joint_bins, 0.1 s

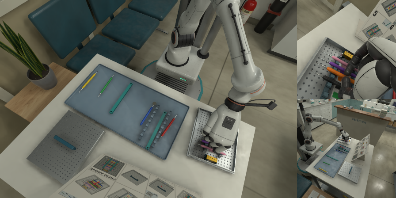R joints -39 10 101 -44 49 43, 577 350 22, 0 2 -100, 100 4 0, 0, tips 24 53 155, 26 78 157, 9 64 89, -14 61 79, -31 60 72. Torso joints 256. Base. Camera 853 142 682, -43 -18 -88, -45 89 4

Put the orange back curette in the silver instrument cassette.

128 128 128 128 128 128 0 128 127 128 128 129 128 128 128 128 128 128 128 128 128 128 128 128 128 128
